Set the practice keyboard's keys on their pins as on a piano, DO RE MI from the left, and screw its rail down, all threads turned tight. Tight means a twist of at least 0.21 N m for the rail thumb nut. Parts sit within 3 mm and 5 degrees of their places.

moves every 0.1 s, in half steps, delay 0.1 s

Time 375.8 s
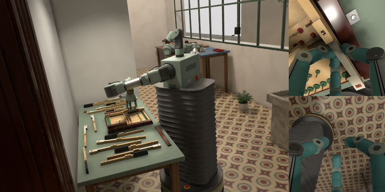C518 R548640819500600500595500531032t500476647i520512647m479512646e617588831 L454683715492600502477496597006t500516645i505493642m494493642e433617649

hold
Lt500486493i488510491m513510491
Lt500501500i499500500m501500500
Lt500501500i501499500m499499500
Lt500502500i502499500m498499500
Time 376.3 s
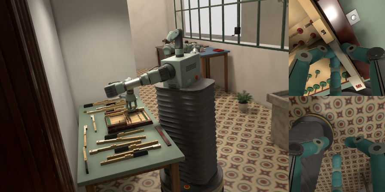C518 R548640819500600500595500531032t500476647i520512647m479512646e617588831 L454683715492600502477496597009t500518646i506492643m493492643e433617649

hold
hold
Lt500500499
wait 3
L500476497t500502500i502499500m498499500
L500450497i503498499
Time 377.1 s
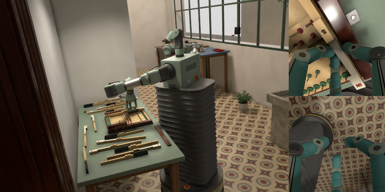C518 R548640819500600500595500531032t500476647i520512647m479512646e617588831 L454683715492600502477496597013t500519645i507491643m492491643e433617649

L493414489500498500500i502499500
L483396477500492497500t500501501i507498502m494498502
L459406449500480497500t500502502i509498504m492498503
L436432424500468497500i509498504m491498503
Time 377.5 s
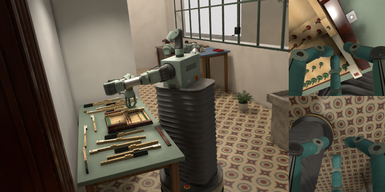C518 R548640819500600500595500531032t500476647i520512647m479512646e617588831 L453673714492600502476496597018t500521645i510490642m489490643e433611648

L417466403500456497500t500502501i506499503
L407486393500448497500i504500501m496499501
L403496392500442497500
L403498392500442497500
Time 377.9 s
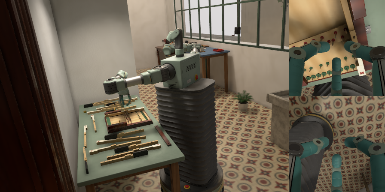C518 R548639819500600500595500531032t500476647i520512647m479512646e618588831 L439665699494600500452497588030t500524647i519488646m481488646e438605626

L403500392498442499500
L406500391498442499500
L406500391501442498500
L406500391501440498500
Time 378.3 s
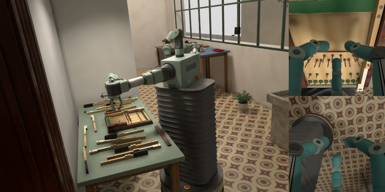C518 R548640819500600500595500531032t500476647i520512647m479512646e617588831 L426665683496600499429498570031t500524647i520489646m480488646e443605615

L404500390501442498500
L404500390501442498500
L405500393501442498500
L405500393501442498500
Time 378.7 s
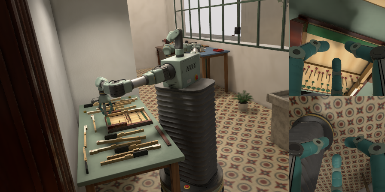C518 R548639819500600500595500531032t500476647i520512647m479512646e617588831 L410665666498600499410499543031t500524647i520488646m480488646e449604607

L405500393500442500500
L406500391500442500500
L407504393502442501500
L409510394502442501500e477502527
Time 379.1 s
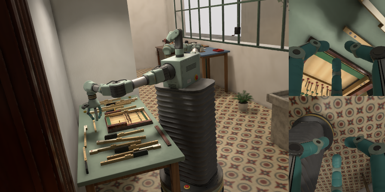C518 R548639819500600500595500531032t500476647i520512647m479512646e617588831 L394666648500600499401500511031t500524647i520489646m480488646e450604605

L414528401502450501500
L425542413500458500500
L447550439500474500500
L470548464499486502500
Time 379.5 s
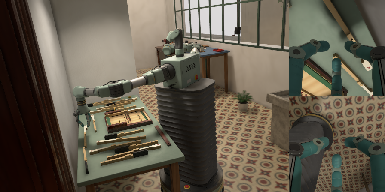C518 R548639819500600500595500531032t500476647i520512647m479512646e617588831 L379670632500600500402500482031t500524647i520489646m480488646e446605610

L489530485
L500514494
hold
hold
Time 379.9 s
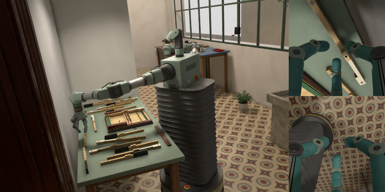C518 R548639819500600500595500531032t500476647i520512647m479512646e617588831 L375676627500600500403500476031t500524647i520489646m480488646e444608614

hold
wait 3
L506496502
hold
hold
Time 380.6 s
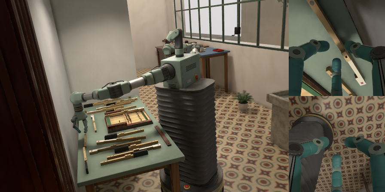C518 R548639819500600500595500531032t500476647i520512647m479512646e617588831 L376677627500600500403500476031t500524647i520489646m480488646e445608614

hold
hold
L506510502
L509528502
L510554503
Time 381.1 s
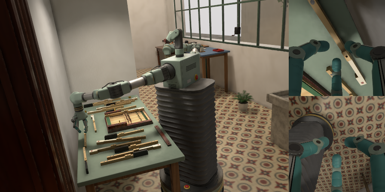C518 R548639819500600500595500531032t500476647i520512647m479512646e617588831 L376677628500600500403500476031t500524647i520489646m480488646e445608614

L509568502
L507564501
L506548500
L503526500
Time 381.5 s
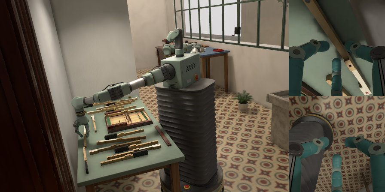C518 R548639819500600500595500531032t500476647i520512647m479512646e617588831 L377688628500600500403500476031t500524647i520489646m480488646e444612615

hold
hold
Lt500495500i497502500m503502500
Lt500489500i490505500m509506500
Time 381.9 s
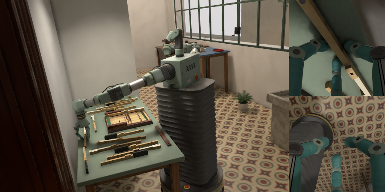C518 R548639819500600500595500531032t500476647i520512647m479512646e617588831 L377691628500600500403500476031t500524647i520489646m480488646e444613616

Lt500492497i491505496m508505496
Lt500497500i498501500m501501500
Lm503502501
Lt500501501i503499502m501501502
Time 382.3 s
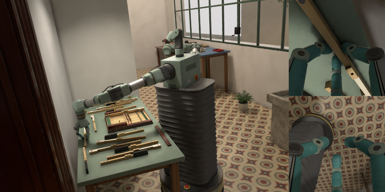C518 R548639819500600500595500531032t500476647i520512647m479512646e617588831 L377691628500600500403500476017t500517646i513492645m486491645e444613616

Lm503502501
Lt500491496i491506496m509506495
Lt500480490i478513486m521513485
Lt500472483i470518476m529518475
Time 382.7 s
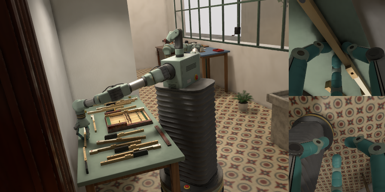C518 R548639819500600500595500531032t500476647i520512647m479512646e617588831 L377690628500600500403500476013t500517647i512492645m490492646e444613616

L503494500t500475485i479515483m521516482
L504478501t500476486i481515484m519515483
L504458501t500477487i481515485m519515484
L503442500
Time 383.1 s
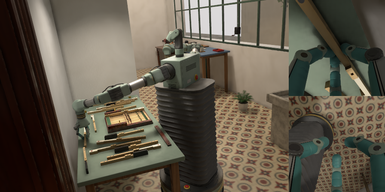C518 R548639819500600500595500531032t500476647i520512647m479512646e617588831 L377690628500600500403500476006t500515646i506493643m495493643e444613615

L503438500i482514485m518515484
L504452498
Lt500478488i483514486m518515485
L503488500
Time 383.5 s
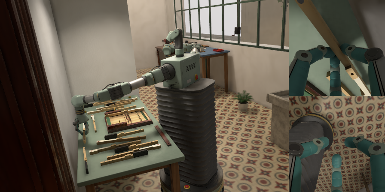C518 R548639819500600500595500531032t500476647i520512647m479512646e617588831 L377682628500600500403500476006t500515646i506493643m495493643e445609613

Lm517514485
Lm517514486
Lt500479488i484514487
L504484501i484513487m516514486
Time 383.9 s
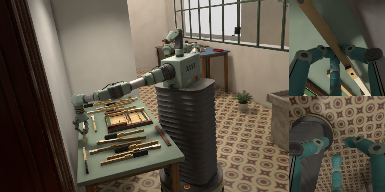C518 R548639819500600500595500531032t500476647i520512647m479512646e617588831 L377681628500600500403500476006t500515646i506492643m495493643e445609613

L504464501t500479489m516514487
L509434508500508500500i485513488
L522408521500524500500
L542408543500542503500t500480489
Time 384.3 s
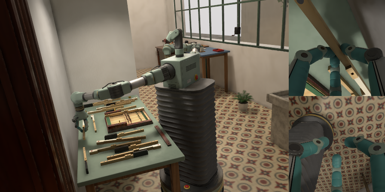C518 R548639819500600500595500531032t500476647i520512647m479512646e617588831 L378673629500600500402500480006t500515646i506492643m495493643e446606611

L565430568500556503500m515513487
L584460587499566502500i486512489m515513488
L593482597499570502500t500481489
L596492600499572502500m514513488
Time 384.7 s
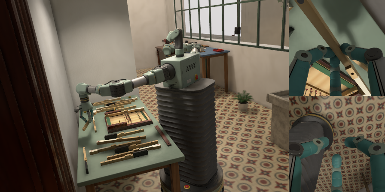C518 R548639819500600500595500531032t500476647i520512647m479512646e617588831 L387664639498600499400498509007t500515646i506492643m495492643e449603606

L598496601500572503500t500481490
L598496601500572503500
L598496601502572501500
L596496603502572501500
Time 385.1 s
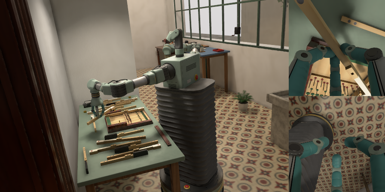C518 R548639819500600500595500531032t500476647i520512647m479512646e617588831 L402664656496600500412497548007t500515646i506492643m495492643e452603603

L596496603502572501500
L596498603502572501500m514513489e473500535
L596498600502572501500i487512490e468500544
L596498600502570501500e464498551
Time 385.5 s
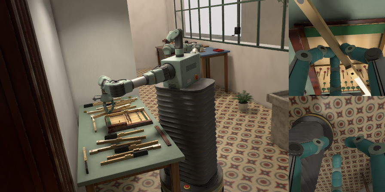C518 R548639819500600500595500531032t500476647i520512647m479512646e617587831 L417664673495600501438496579007t500515646i506492643m495493643e449603607

L596502600502568501500
L587516589502556501500m514512489
L568538571502538501500
L545550546t500482490
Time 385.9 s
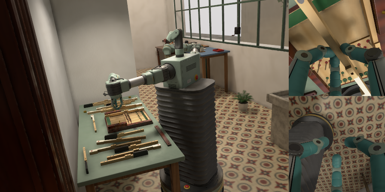C518 R548640819500600500595500531032t500476647i520512647m479512646e617588831 L432665689495600504470495595007t500515646i506492643m495492643e443604615

L525548524501508498500
L511534509
L503518500
L501506498
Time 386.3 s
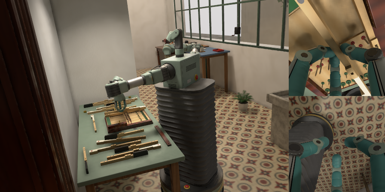C518 R548640819500600500595500531032t500476647i520512647m479512646e617588831 L436673693496600504476495597007t500515646i506492643m495492643e441607621

hold
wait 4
L500498497
hold
hold
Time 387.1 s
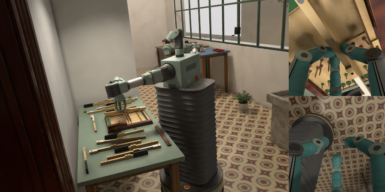C518 R548640819500600500595500531032t500476647i520512647m479512646e617588831 L436674693496600504476495597007t500515646i506492643m495492643e441608621

hold
L503500497503500500500
L501502496
L501504496
L503506497503500500500
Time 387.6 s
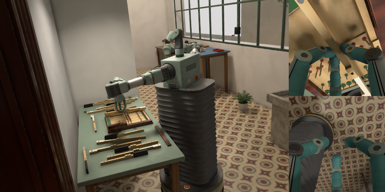C518 R548640819500600500595500531032t500476647i520512647m479512646e617588831 L436674693496600505476494597007t500515646i506492643m495492643e441608620

L501508498
L501510498
L501510498
L501512498
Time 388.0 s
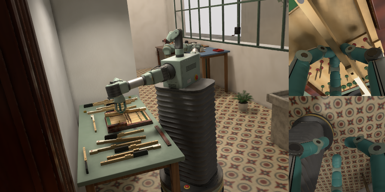C518 R548640819500600500595500531032t500476647i520512647m479512646e617588831 L436676693496600506476493597007t500515646i506492643m495492643e442608619

L503512500
L503514500
L501514498
L501516498501500498500
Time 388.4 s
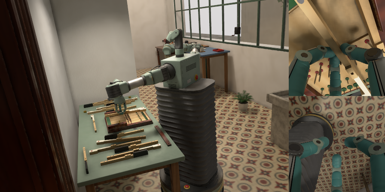C518 R548640819500600500595500531032t500476647i520512647m479512646e617588831 L436678693496600506476493597007t500515646i506492643m495492643e442609619

L501518498
L501518498501500496500
L501516498
L500516500501500496500
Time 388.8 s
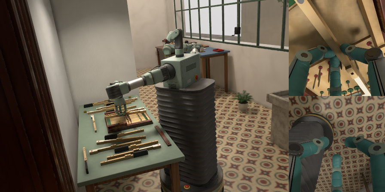C518 R548640819500600500595500531032t500476647i520512647m479512646e617588831 L436681693497600507476493597007t500515646i506492643m495492643e442611619

hold
L501504498
hold
hold
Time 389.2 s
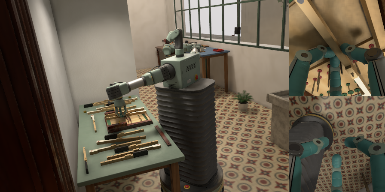C518 R548640819500600500595500531032t500476647i520512647m479512646e617588831 L436684693499600507476493597007t500515646i506492643m495492643e442612620

L501498498t500490495i493506495m507507495
Lt500499500i499500500m501500500
Lt500502500i501499500m499499500
Lt500503500i502499500m498499500
